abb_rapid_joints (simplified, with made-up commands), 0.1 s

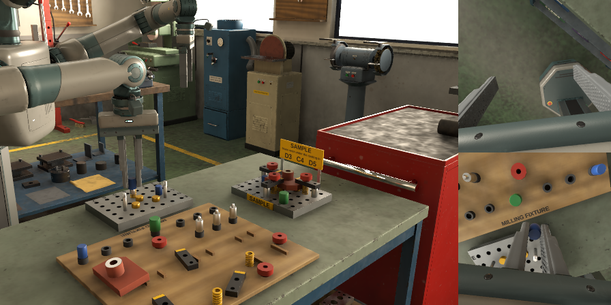R joints 108 68 -100 115 -81 93 -61, 514 -403 141, 0 0 -100, -95 -31 0, 19. L joints 119 46 -97 104 -68 98 -121, 556 259 273, 0 0 -100, 0 -100 0, 128. Torso joints 669. Base. Camera 784 -1407 540, -4 95 -31, 100 5 1
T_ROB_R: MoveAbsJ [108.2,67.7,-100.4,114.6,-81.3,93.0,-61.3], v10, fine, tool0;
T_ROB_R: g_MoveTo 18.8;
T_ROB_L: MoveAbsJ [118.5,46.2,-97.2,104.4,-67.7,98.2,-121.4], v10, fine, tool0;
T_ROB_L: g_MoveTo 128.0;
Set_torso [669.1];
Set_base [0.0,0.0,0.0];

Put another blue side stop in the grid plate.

T_ROB_R: MoveAbsJ [107.5,59.5,-101.1,114.2,-80.3,90.0,-55.3], v400, fine, tool0;
T_ROB_R: g_MoveTo 9.9;
T_ROB_L: MoveAbsJ [118.4,46.3,-97.3,104.6,-67.7,98.0,-121.4], v10, fine, tool0;
Set_torso [670.5];
Set_base [-0.1,0.0,0.0];
